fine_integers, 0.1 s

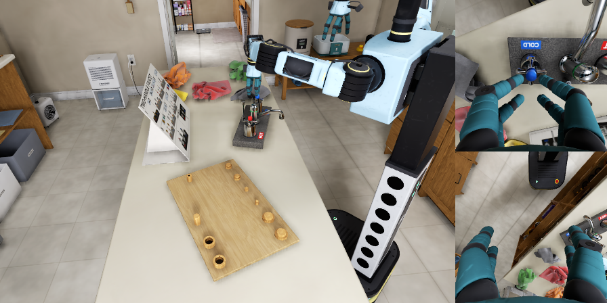R 363 -194 368, 0 0 -100, 0 100 0, 112, tips 19 -66 131, 19 66 131, -19 66 131, -19 -66 131. L 577 92 138, 0 1 -100, -52 85 0, 22, tips 18 19 131, 19 -19 131, -19 -19 130, -19 18 131. Base. Camera -259 1073 767, 58 -55 -61, -71 -70 -4
36285,-19392,36828,5,-31400,-33,11170,1858,-6587,13115,1857,6572,13120,-1857,6572,13120,-1857,-6572,13121,57686,9249,13842,-8551,30185,66,2197,1820,1905,13053,1857,-1911,13083,-1857,-1908,13044,-1857,1839,13063,0,0,0

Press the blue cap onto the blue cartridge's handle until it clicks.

36288,-19382,36830,5,-31401,-10,11170,1858,-6583,13116,1857,6567,13122,-1857,6567,13122,-1857,-6567,13122,57724,9265,14047,-8549,30185,68,2038,1817,1702,13054,1857,-1705,13086,-1857,-1715,13042,-1857,1648,13061,5,-1,-3
